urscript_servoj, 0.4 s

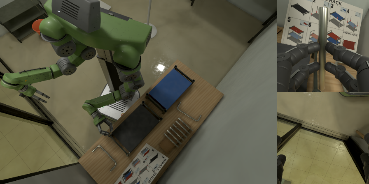R joints 33 -38 95 60 108 161 -15, 370 -388 239, 0 0 -100, 0 100 0, 126, tips 18 -74 147, 18 74 147, -18 74 147, -18 -74 147. L joints -50 -15 23 73 -24 -144 -97, 401 179 150, 46 88 -9, 87 -42 26, 6, tips 18 10 146, 18 -12 146, -18 -12 146, -18 10 146. Torso joints 711. Base. Camera 437 383 1303, -33 -11 -94, -39 92 3
servoj([0.5794, -0.6568, 1.6556, 1.0485, 1.8932, 2.8096, -0.2564]) # right
rq_move(0) # right
set_thumb([0.018, -0.074, 0.147]) # right
set_index([0.018, 0.074, 0.147]) # right
set_middle([-0.018, 0.074, 0.147]) # right
set_ring([-0.018, -0.074, 0.147]) # right
servoj([-0.8645, -0.2531, 0.4014, 1.2757, -0.4205, -2.5161, -1.6901]) # left
rq_move(243) # left
set_thumb([0.018, 0.010, 0.146]) # left
set_index([0.018, -0.012, 0.146]) # left
set_middle([-0.018, -0.012, 0.146]) # left
set_ring([-0.018, 0.010, 0.146]) # left
set_torso([0.711])
set_base([0.000, 0.000, 0.0000])

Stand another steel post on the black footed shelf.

servoj([-0.9021, -0.2295, 0.3875, 1.1841, -0.5556, -2.4251, -1.9376]) # left
rq_move(255) # left
set_thumb([0.018, -0.006, 0.138]) # left
set_index([0.018, 0.013, 0.133]) # left
set_middle([-0.018, 0.013, 0.133]) # left
set_ring([-0.018, -0.012, 0.134]) # left
set_base([0.000, 0.000, -0.0001])
